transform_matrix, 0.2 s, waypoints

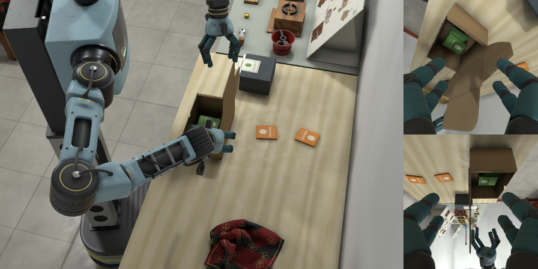R 353 -227 228, 20 61 -76, -95 31 0, 83, tips 18 -49 131, 19 49 131, -19 49 131, -19 -49 131. L 394 69 238, 0 -42 -91, 94 30 -14, 68, tips 18 42 131, 19 -42 131, -19 -42 131, -19 41 131. Base. Camera 317 -1012 1311, 0 59 -80, 100 -5 -4
right matrix: -0.236 -0.950 0.205 0.353 -0.726 0.312 0.612 -0.227 -0.646 -0.004 -0.764 0.228; gripper: 0.083; thumb: 0.018 -0.049 0.131; index: 0.019 0.049 0.131; middle: -0.019 0.049 0.131; ring: -0.019 -0.049 0.131
left matrix: -0.332 0.943 0.004 0.394 0.854 0.303 -0.424 0.069 -0.401 -0.137 -0.906 0.238; gripper: 0.068; thumb: 0.018 0.042 0.131; index: 0.019 -0.042 0.131; middle: -0.019 -0.042 0.131; ring: -0.019 0.041 0.131
base: 0.000 0.000 0.000

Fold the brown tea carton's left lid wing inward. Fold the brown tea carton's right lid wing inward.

right matrix: -0.236 -0.950 0.204 0.353 -0.726 0.312 0.613 -0.227 -0.646 -0.004 -0.764 0.228
left matrix: -0.152 0.987 -0.054 0.412 0.869 0.107 -0.483 0.079 -0.471 -0.120 -0.874 0.242; thumb: 0.018 0.043 0.131
base: 0.000 0.000 0.001
